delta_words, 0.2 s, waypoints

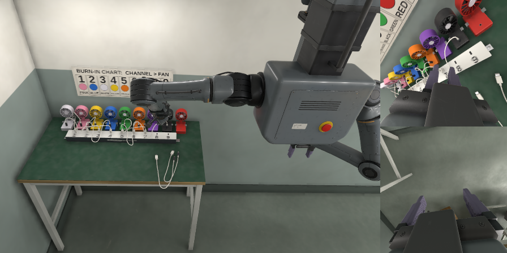R 668 1007 1037, 0 100 0, 100 0 7, 94. L -128 958 1220, -19 78 59, 63 56 -54, 26. Base. Camera 1133, 4 63 77, 100 -7 0

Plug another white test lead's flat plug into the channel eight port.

R right 0 L right 6 near 7 cw 7 tipleft 5 B500500500
